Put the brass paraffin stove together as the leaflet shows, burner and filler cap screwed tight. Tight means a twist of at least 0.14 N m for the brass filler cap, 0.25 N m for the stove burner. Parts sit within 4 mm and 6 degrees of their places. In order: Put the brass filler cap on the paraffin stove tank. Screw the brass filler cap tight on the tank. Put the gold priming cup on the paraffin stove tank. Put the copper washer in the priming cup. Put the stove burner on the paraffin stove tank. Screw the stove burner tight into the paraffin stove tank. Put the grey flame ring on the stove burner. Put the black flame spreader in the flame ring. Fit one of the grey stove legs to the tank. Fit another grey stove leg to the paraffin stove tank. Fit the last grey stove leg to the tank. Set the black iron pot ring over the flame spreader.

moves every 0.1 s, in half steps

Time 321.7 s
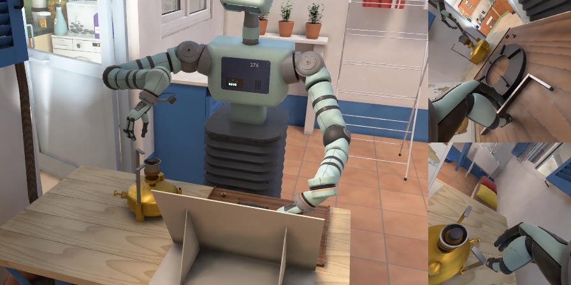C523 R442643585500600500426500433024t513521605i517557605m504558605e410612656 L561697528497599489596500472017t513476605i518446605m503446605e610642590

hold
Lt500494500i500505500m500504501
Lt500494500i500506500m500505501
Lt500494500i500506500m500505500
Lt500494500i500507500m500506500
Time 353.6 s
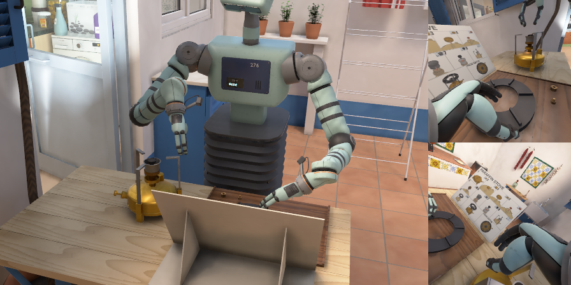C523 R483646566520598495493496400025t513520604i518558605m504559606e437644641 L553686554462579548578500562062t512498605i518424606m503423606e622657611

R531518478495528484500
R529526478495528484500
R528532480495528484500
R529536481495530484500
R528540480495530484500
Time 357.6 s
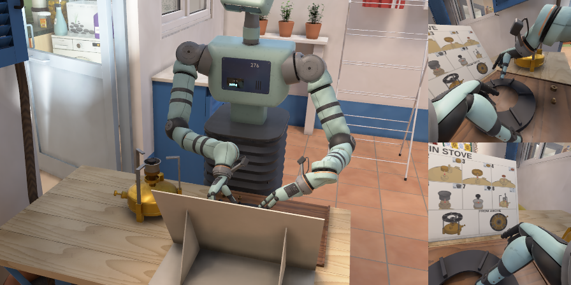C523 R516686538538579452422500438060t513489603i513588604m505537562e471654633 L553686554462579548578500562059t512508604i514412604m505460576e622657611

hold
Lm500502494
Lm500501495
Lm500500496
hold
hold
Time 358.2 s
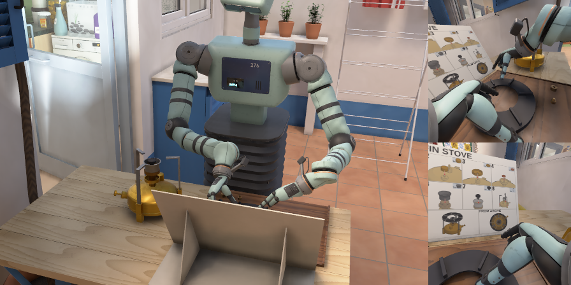C523 R516686538538579452422500438060t513489603i513588604m505537562e471654633 L553686554462579548578500562060t512510603i513412604m505463563e622657611

hold
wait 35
R501510498t500504501i500496501 L496508504t500492501i499504501
R505522494t500509501i500491501 L492522507t500491501i499510501
R508534488i500489501 L490534511i500508501
R509540487t500506500i500497500 L489538513t500495500i500503500
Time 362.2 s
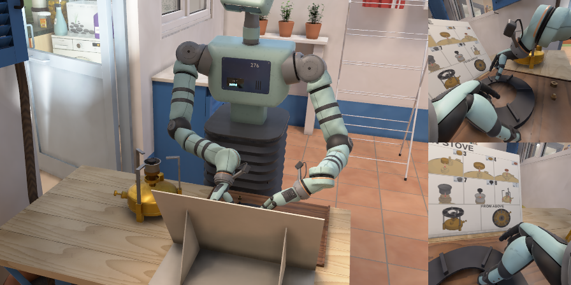C523 R517692536538579452422500438047t513498604i513578606m505537562e473654632 L552692556462579548578500562046t513501604i512422606m505463563e620659613

R507534490t500505500i500498499 L489532513t500496500i500502499
R506524496t500505500i500497500 L490524511t500496500i500502500m500500499
R503514499t500503500i500499500 L494514508t500499500i500500499
R501506498i500499500 L497508505i500501500
R500502500
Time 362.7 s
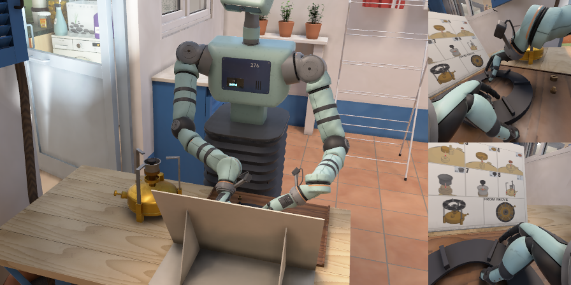C523 R519698534538579452422500438042t513502604i513577605m505537562e477652630 L551698557462579548578500562043t513498604i512423605m505463562e618661615

Li500501500
hold
Rt499499500i499500500
Lt500499500
hold
Rt498499500
Ri499499500
L497498501
hold
L496496503
hold
Rt498499500
hold
R498498504t499505500i500495500 Lt500495500i500506500
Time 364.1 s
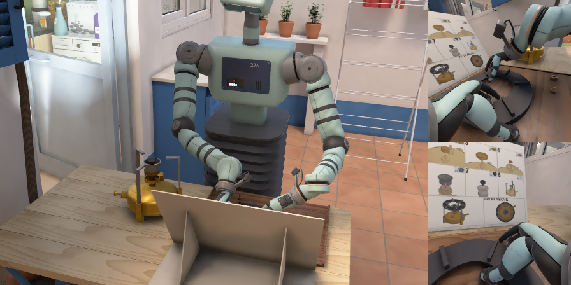C523 R519698534538579452422500438042t513502605i513577605m505537562e477652630 L550698557462579548578500562042t513498604i513424605m505463562e618661615

R496498507t499504500 L496498503
R496498509t499504500i500495500 Lt500495500i500506500
R496498507t499504500i500495500 Lt499496500i500506500
Ri500495500 Lt499496500i500505500
Rt499504500i500495500 Lt499496500i500505500
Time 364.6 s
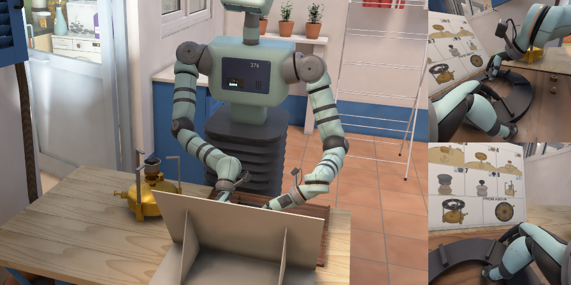C523 R518698535538579452422500438034t514507605i513570605m505537562e476653631 L550698558462579548578500562032t513493604i513433605m505463562e618661615

Ri499495500 Lt500496500i500505500
Rt499504500i499495500 Lt500495500i500500501
Rt499504500i499495500 Li500499500
Rt499504500i500495500 Lt500496500i501505500
Rt499504500i500499500 Lt500486498i501516497m500500498
Ri500496500 Lt501476495i503526493m500500497
Rt500514498i501485497m500500498 Lt501473494i503527492
Rt501524495i503476494m500500497 Lt501481496i502520495m500500497
Rt501527493i503473492 Lt500489499i501512498
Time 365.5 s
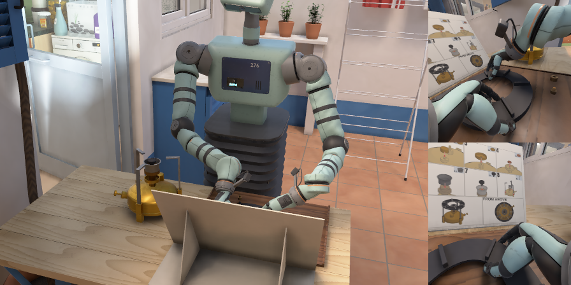C523 R518698535538579452422500438026t514512605i513564605m505537561e476653631 L550698558462579548578500562026t513488604i512436605m505463559e618661615

Rt501528493i503472492m500500497 Lm500500497
hold
Rm500500497 Lm500500497
Lt501485498i502514497
R499496502 L499496502t501483497i502517496m500500498
R499492502m500500498 L499492502t501485498i502515497m500499498
R499488502 L499486502t500489499i501512498
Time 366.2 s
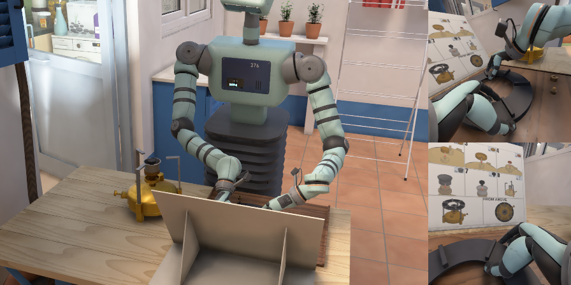C523 R518698535538579452422500438025t513513605i512564605m505537556e476653631 L550698557462579548578500562026t513488604i513436605m505463554e618661615

R498482504t502521496i503480495m500500498 L498480504
R498482504t503523495i504478495m500500498 L500482504t500487498i502514497
R498488504t503526494i504475493m500501498 Lt500484497i502517496
R498492504t503529493i504473492 L499492502t501481496i503520495
L499494502t501479495i503522494
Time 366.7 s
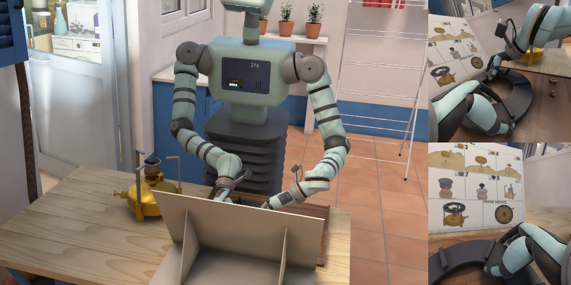C523 R518695535538579452422500438025t513512605i513564605m505537553e476653631 L550695558462579548578500562025t513487604i513437605m505462553e619660615

Lt501477495i503525493
Lt502476494i503526492
hold
R498492504e495494493 L499490502
R498484504 L499484502
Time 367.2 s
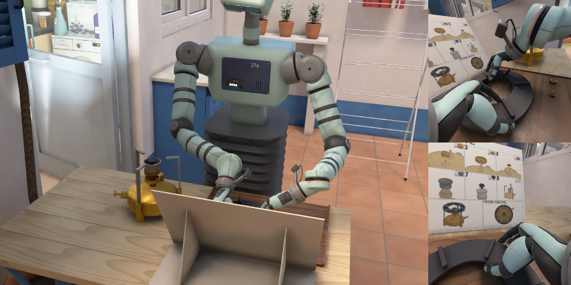C523 R518695535538579452422500438025t513513605i514564605m505538553e475653631 L550695557462579548578500562024t513486604i513437605m505462553e619660615

R498476504 L499476502
R499470502 L499470502
R499470502 L499470502
R498472504 L499472502e500498496
R498480504 L499480502
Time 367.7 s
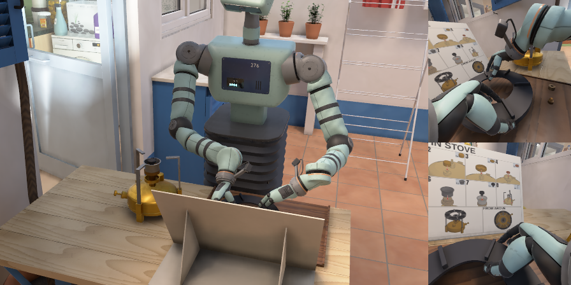C523 R518689535538579452422500438025t513513605i514564605m505538553e474653631 L550689557462579548578500562024t513486604i513437605m505462553e621659614

hold
hold
hold
R498488504t503528492 L500486504
R498476504 L498476504
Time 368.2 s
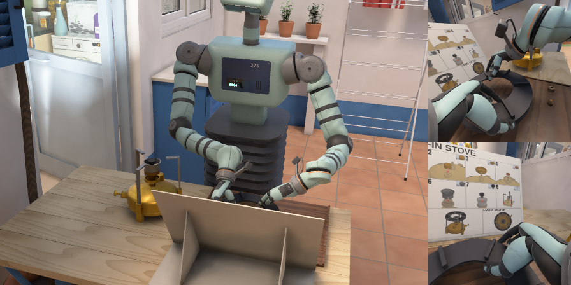C523 R518688535538579452422500438025t513513605i514564605m505538553e474653630 L550687557462579548578500562024t513486604i513437605m505462553e621659614

R496462504 L496462503
R491448504e489494495 L493448505
R488434505e486492493 L488434505
R483426507e487492494 L484426505
R478422509e489494495 L480422508
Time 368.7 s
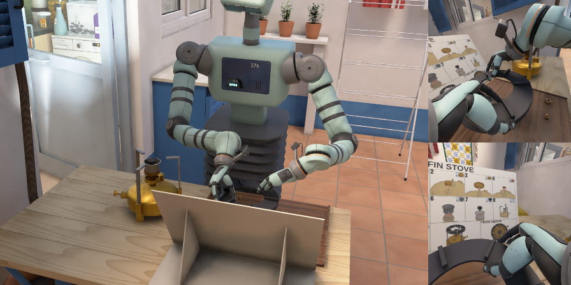C523 R516673536538579452422500438025t514513605i514564605m505538553e472652630 L548673558462579548578500562024t513486604i513437605m505462553e624655609

R473422509e486492493 L475424510
R465428512498502499500e470484488 L468428511500502500500
R458432513e453474486 L458432513
R452436516e453478490 L452434516
R446438518e463488497 L449438517
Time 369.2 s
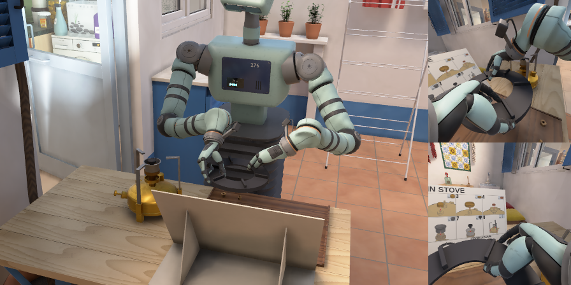C523 R506655539538579451421500439025t514513605i514564605m505538553e463648628 L538655561463579548579500561024t513486604i513437605m505462553e622648600

R445440517e470492501 L447442516502502501500
R445444517e471492504 L445444517
R439454519500502500500e467494508 L441454520
R434468521t504528493e462496514 L436466522
R428480523e454500524 L431480522499502502500
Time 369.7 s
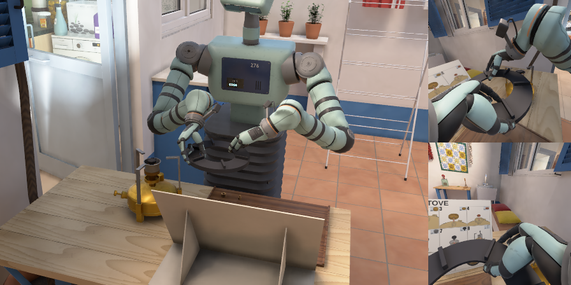C523 R490643543538579451421500439025t514513605i514564605m505538553e454647631 L522643565463579549579499561024t513486604i513437605m505462553e612644591

R423490524e451500531 L427490522
R423496524500502500500e449500535 L424496523
R423496524e451498536 L423496524
R423496524e453496537 L425496525
R423496524e452494539 L426496523
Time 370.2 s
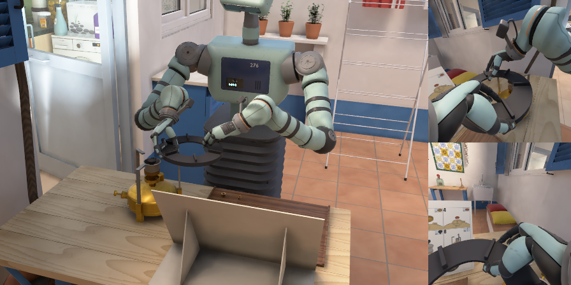C523 R469642550537579451420500440026t514512605i514564605m505538553e440647641 L501642571463579550580500560024t513486604i513437605m505462553e596644588

R425496525500502500500e454492539 L426496523497502501500
R426496523e458490539 L426496523
R428496523e463488539 L428498523
R431496522e465488539 L434500521500500500500e447484498
R441500520500502500500e472492533 L444502519e462478490
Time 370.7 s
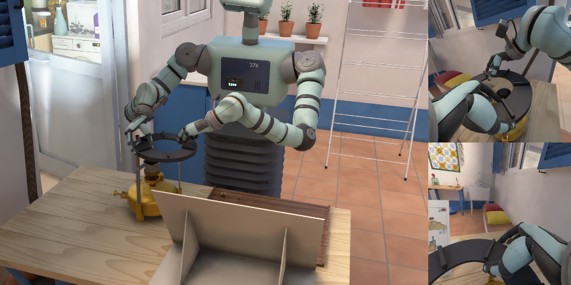C523 R449642556537579450420500440026t514512605i514564605m505538553e429645653 L481642577464579550581499559024t513486604i513437605m505462553e579641588

R454506517e479496528 L454506515499500502500e474478489
R468508511 L467510513e485480490
R478508509 L479510507e492480489
R486506506 L488508505e496484491
R493504505 L494504504e497490492
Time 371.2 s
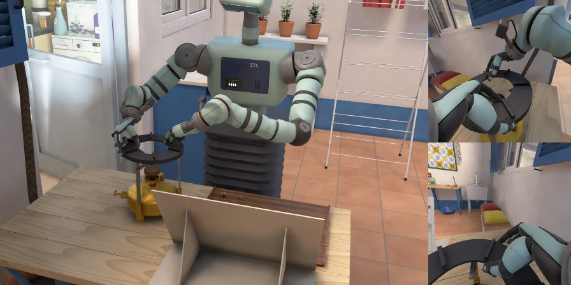C523 R439646559537579450420500441026t514512605i514563605m505538553e425645660 L472645580464579550581500559024t513486604i513437605m505462553e576635585

R498498504 L498500504e497494496
hold
hold
hold
hold
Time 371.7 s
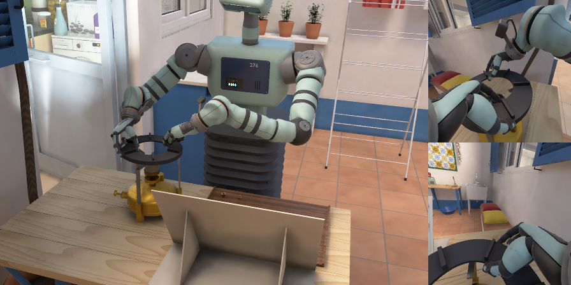C523 R439646559537579450419500441026t514512605i514564605m505538553e425645660 L471646580464579549581500559024t513486604i513437605m505462553e576635585

hold
hold
R505494503 L506494501
L508494502
hold
R504494502 L504496502
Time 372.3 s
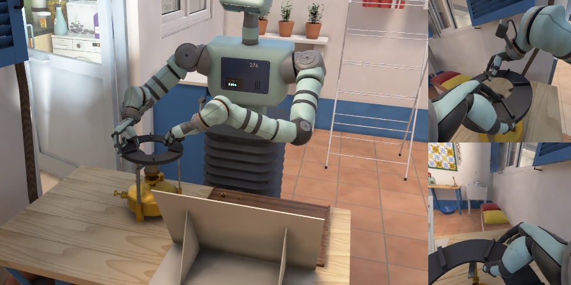C523 R439646559537579450419500441026t514512605i514563605m505538553e425645660 L472646580464579549581500559024t513486604i513437605m505462553e576635585

hold
hold
R501500503 L503500504
R501504503 L503504504
R501506503499500497500 L503504504499500497500
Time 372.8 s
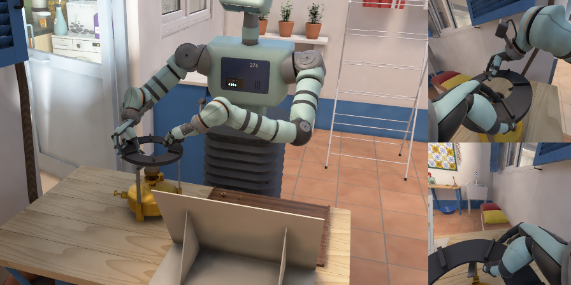C523 R439648559537578450419500441026t514512605i514563605m505538553e426645661 L471647580464579549581500559024t513486604i513437605m505462553e576635585

R501506503 L503504504
R501506503 L501506503499500497500
R504506502498498499500t505529492 L503506504
R504506502499498497500 L503504504498498499500
R502506501 L503504504
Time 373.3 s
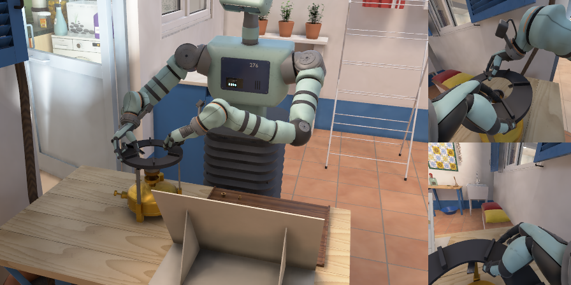C523 R439651559539577450420501440026t515512605i514563605m505538553e426647662 L471650580465580548580499560024t513486604i513437605m505462553e576636586

R501506503 L503506504
R503506504 L503508504
R504504502 L504506502
R502504501 L504504502
R502504501 L504504502
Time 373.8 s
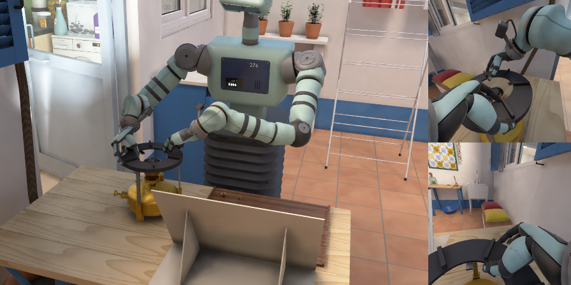C523 R439654559539577450420501440026t515512605i514563605m505538553e427648663 L471653580465580548580499560024t513486604i513437605m505462553e576637586

R504502502 L504504502
R503500504
R503498504 L503500504
R502498501 L503500504
R502500501 L504500502
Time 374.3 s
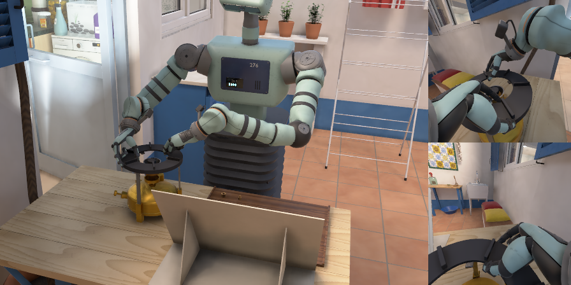C523 R439655559539577450420501440026t515512605i514563605m505538553e427648664 L471654580465580548580499560024t514486604i513437605m505462553e576638587

hold
hold
hold
L502496501
hold
hold
hold
L504496502
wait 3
R504498502t502525494i501477493 Lt500479495i503522494
Rt501511499i500490499 Lt500491499i501510499
Rt500499500i501500500 Lt500501500i500499500
Ri501501500 Lt500501500
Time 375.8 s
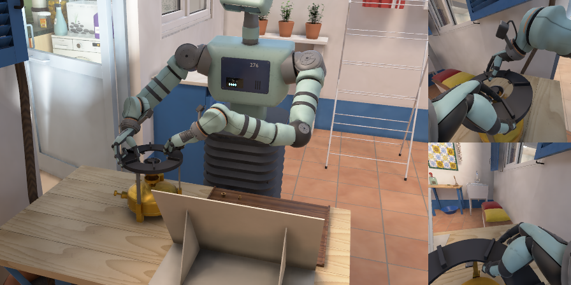C523 R439655559539577450420501440028t515510605i515565606m505538553e428648664 L471654580465580548580499560027t514488605i513435606m505462553e576638587

Rt500498500i500501500 Lt500501500i500499500
Ri500502500 Lt500502500i500498500
Rt500496500i500504500 Lt500505500i500496500
Rt499492500i499510500m500499504 Lt499510500i500490500m500501504
Rt498492500m500500505 Li500490500m500502506
Rt498495500m500500505 Lm500501507
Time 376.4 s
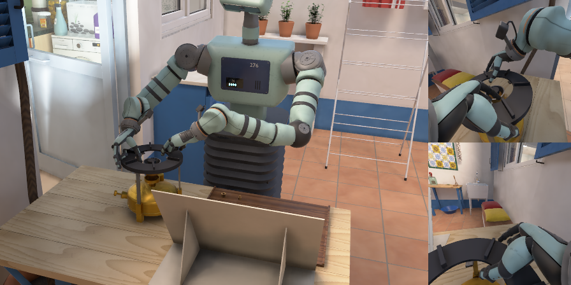C523 R439655559539577450420502440041t514502605i514575606m505537557e428648664 L471654580465580548580499560041t513498605i513425606m505464557e576638587

Ri499502500m500500505 Lt499502500m500500505
R502496501m500500504 Lm500499504
Rm500499503 Lt500499500
R502492501m500500502
R504488502t500501500 L503494504
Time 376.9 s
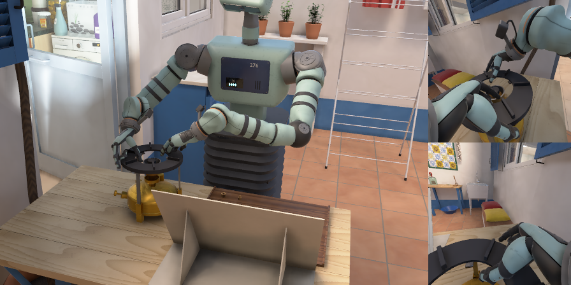C523 R439655559539577450420502440043t513501605i513576606m505537562e427648664 L471654580465580548580499560042t513498605i513423605m505463562e576638587

R503480504 L504482502
R500470504 L504468500
R496454509 L508450493
R490438515 L515436487
R483428525 L529426483
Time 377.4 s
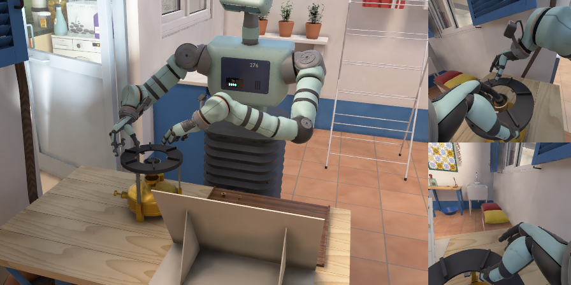C523 R437644561539577450420502440042t513502605i513576606m505537562e424645663 L473642578465580548580499560042t513498605i513423605m505463562e576633583

R472424533 L543426481
R461428543 L563436482
R453436550 L580448486
R450444551 L592458490
R451452549 L597462490e577488494
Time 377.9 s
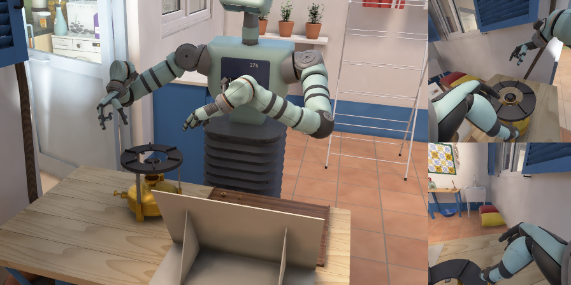C523 R425627574539577450420501440042t513502605i513576606m505537562e415634671 L493628573465581548580500560042t513498605i513423605m505463562e591625577

R463466539 L592466490e572490498
R476478526500500500500 L585470491501502498500e566488502
R488486512 L566478493
L545484495
L525490499
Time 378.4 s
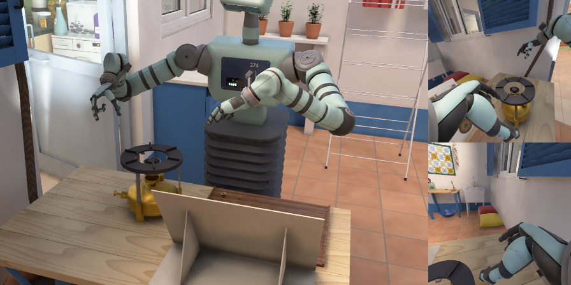C523 R420623578539577450420502440042t513502605i513576606m505537562e412631676 L510621571465581548580499560042t513498605i513423605m505463562e607622577

hold
hold
hold
hold
hold
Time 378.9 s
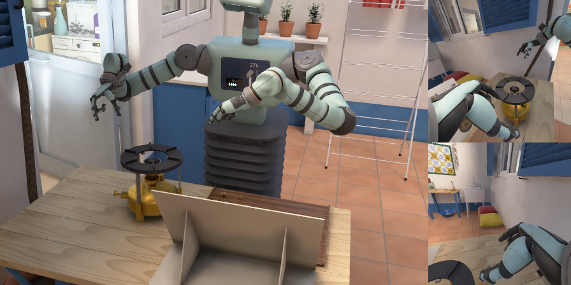C523 R420623578539577450420502440042t513502605i513576606m505537562e412631676 L511621571466581548580499560042t513498605i513423605m505463562e608622577

hold
hold
hold
hold
hold
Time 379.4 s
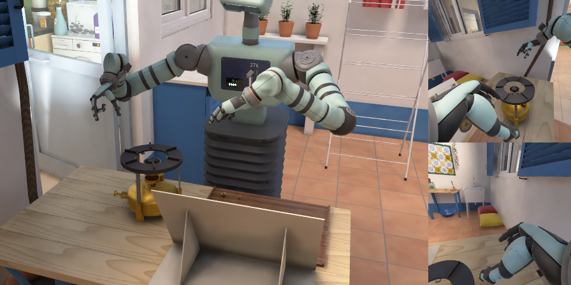C523 R420623578539577450420502440042t513502605i513576606m505537562e412631676 L511621571466581548580499560042t513498605i513423605m505463562e608622577

done
